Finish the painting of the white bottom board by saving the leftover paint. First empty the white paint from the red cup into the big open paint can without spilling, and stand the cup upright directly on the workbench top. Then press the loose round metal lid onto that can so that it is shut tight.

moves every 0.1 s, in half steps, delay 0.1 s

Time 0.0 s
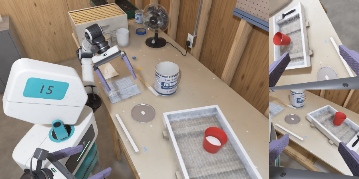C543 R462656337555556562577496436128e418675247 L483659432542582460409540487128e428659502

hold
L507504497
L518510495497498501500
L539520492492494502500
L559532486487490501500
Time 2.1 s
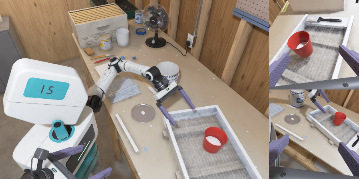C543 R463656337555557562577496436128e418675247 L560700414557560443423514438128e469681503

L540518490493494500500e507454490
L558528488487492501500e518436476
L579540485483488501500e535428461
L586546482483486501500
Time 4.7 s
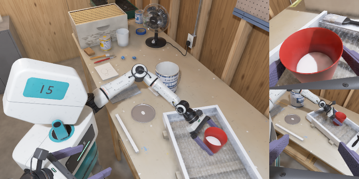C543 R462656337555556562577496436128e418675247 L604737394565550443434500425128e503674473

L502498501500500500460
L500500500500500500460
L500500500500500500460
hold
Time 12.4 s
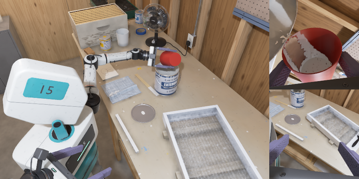C543 R462656337555556562577496436128e418675247 L565693529598509485516420558097e430680509

hold
hold
hold
hold
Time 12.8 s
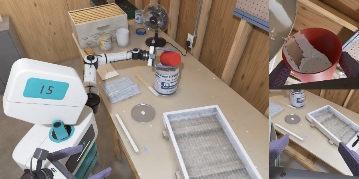C543 R462656337555556562577496436128e418675247 L565693529598509485516420558097e430680509

hold
hold
hold
hold
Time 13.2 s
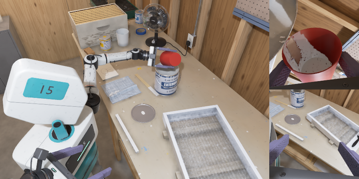C543 R462656337555556562577496436128e418675247 L565693529598509485516420558097e430680509

hold
hold
hold
hold
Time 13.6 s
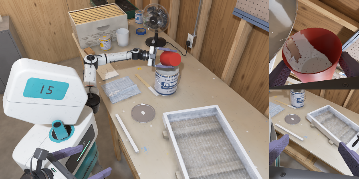C543 R462656337555556562577496436128e418675247 L565693529598509485516420558097e430680509

hold
hold
hold
hold
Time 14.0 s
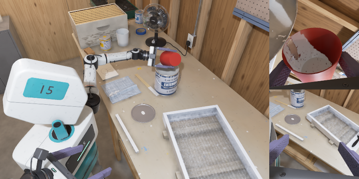C543 R462656337555556562577496436128e418675247 L565693529598509485516420558097e430680509

hold
hold
hold
hold
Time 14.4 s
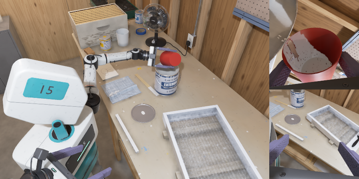C543 R462656337555556562577496436128e418675247 L565693529598509485516420558097e430680509

hold
hold
hold
hold
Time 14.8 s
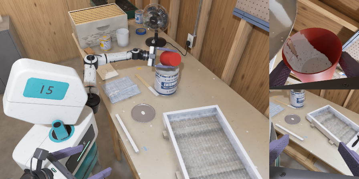C543 R462656337555556562577496436128e418675247 L565693529598509485516420558097e430680509

hold
hold
hold
hold
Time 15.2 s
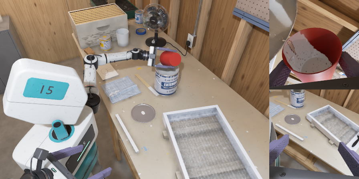C543 R462656337555556562577496436128e418675247 L565693529598509485516420558097e430680509

hold
hold
hold
hold
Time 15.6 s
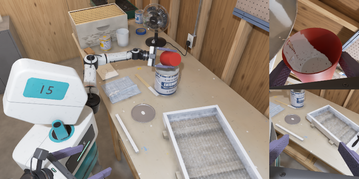C543 R462656337555556562577496436128e418675247 L565693529598509485516420558097e430680509

hold
hold
hold
hold
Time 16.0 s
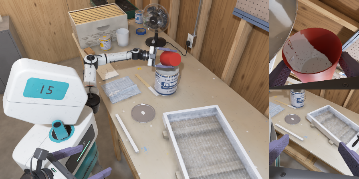C543 R462656337555556562577496436128e418675247 L565693529598509485516420558097e430680509

hold
hold
hold
hold
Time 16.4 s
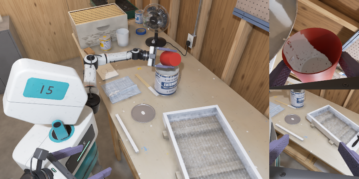C543 R462656337555556562577496436128e418675247 L565693529598509485516420558097e430680509

hold
hold
hold
hold
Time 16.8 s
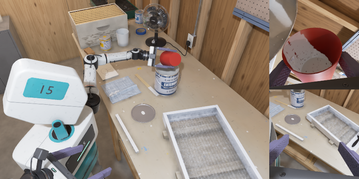C543 R462656337555556562577496436128e418675247 L565693529598509485516420558097e430680509

hold
hold
hold
hold
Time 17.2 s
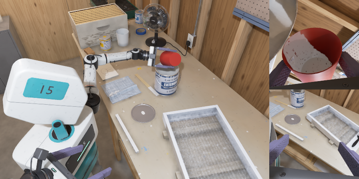C543 R462656337555556562577496436128e418675247 L565693529598509485516420558097e430680509

hold
hold
hold
hold
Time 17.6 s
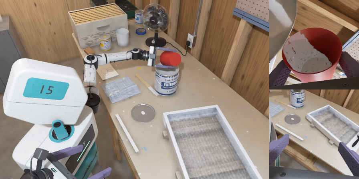C543 R462656337555556562577496436128e418675247 L565693529598509485516420558097e430680509

hold
hold
hold
hold
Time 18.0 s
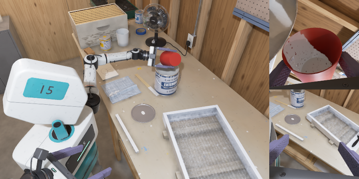C543 R462656337555556562577496436128e418675247 L565693529598509485516420558097e430680509

hold
hold
hold
hold
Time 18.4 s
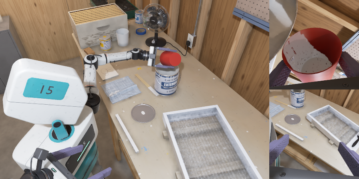C543 R462656337555556562577496436128e418675247 L565693529598509485516420558097e430680509

hold
hold
hold
hold
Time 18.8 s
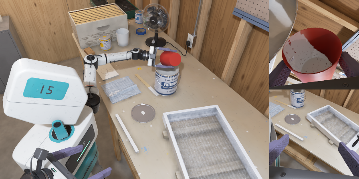C543 R462656337555556562577496436128e418675247 L565693529598509485516420558097e430680509

hold
hold
hold
hold
